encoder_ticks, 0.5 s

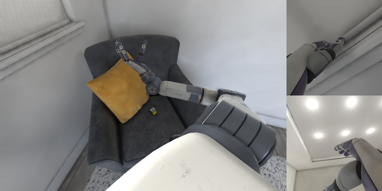R joints 1 60 -18 114 -112 -50 34, 524 -371 1152, 38 -38 84, 57 81 11, 96, tips 15 -12 123, 21 106 124, 4 106 125, -13 107 122, -28 104 102. L joints 59 21 -40 77 -14 -72 57, 794 271 1060, 54 30 -78, -69 -37 -62, 17, tips 69 -88 86, 30 -117 117, 6 -124 124, -19 -117 118, -43 -99 102. Torso joints 678. Base. Head -43 49. Camera 108 -53 1387, 49 -45 -75, -68 -73 0
2059,2732,1848,3346,778,1478,2432,96,15,-12,123,21,106,124,4,106,125,-13,107,122,-28,104,102,2719,2291,1597,2926,1887,1227,2696,17,69,-88,86,30,-117,117,6,-124,124,-19,-117,118,-43,-99,102,678,0,0,2048,1562,2601

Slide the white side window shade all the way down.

2077,2652,1828,3327,770,1419,2454,67,15,7,124,21,87,126,4,87,125,-12,87,122,-27,93,108,2736,2281,1605,2967,1887,1165,2677,11,69,-88,86,28,-104,122,5,-124,124,-19,-110,121,-43,-98,102,678,0,0,2048,1564,2600
